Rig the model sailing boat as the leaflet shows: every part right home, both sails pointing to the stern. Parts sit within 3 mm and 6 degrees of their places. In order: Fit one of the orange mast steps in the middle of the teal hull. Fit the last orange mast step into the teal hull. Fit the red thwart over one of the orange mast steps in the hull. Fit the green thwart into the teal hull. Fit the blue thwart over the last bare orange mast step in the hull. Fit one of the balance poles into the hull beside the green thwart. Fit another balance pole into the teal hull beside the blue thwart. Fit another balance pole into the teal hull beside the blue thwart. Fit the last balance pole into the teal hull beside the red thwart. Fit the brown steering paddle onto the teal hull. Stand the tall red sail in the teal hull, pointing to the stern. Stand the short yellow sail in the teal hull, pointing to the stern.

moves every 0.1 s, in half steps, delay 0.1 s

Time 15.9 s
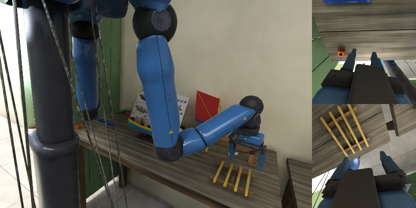C515 R593595401514599504568493427094e515570379 L400611533503600502572499431046e422572457

L400532520498504505500
L408538519497504503500
L430540514
L462538507
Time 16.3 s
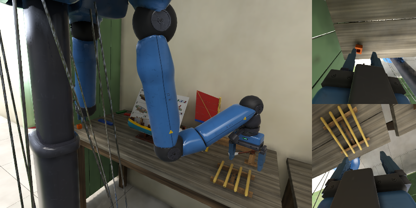C515 R593595401514599504568493427094e515570379 L379619538501600500570499429046e416571467

L484528502
hold
L500502500
hold
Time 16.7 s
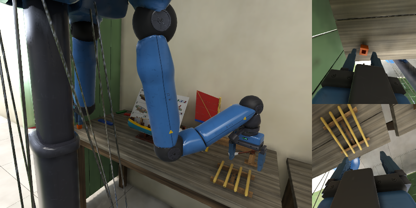C515 R593595401514599504568493427094e515570379 L376624538501600500570500429046e414570469

hold
L500514500
L501528502498502501500
L501530502
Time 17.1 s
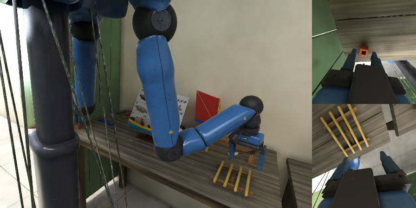C515 R593595401514599504568493427094e515570379 L376626538500600500570500428046e414570468

L501526502
L500516500
hold
hold
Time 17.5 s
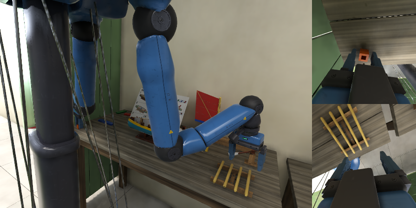C515 R593595401514599504568493427094e515570379 L376631539500600499569499428046e414570469

L499500498501500502460
L500500500500500500460
L500500500500500500460
hold
L500500500500500500465
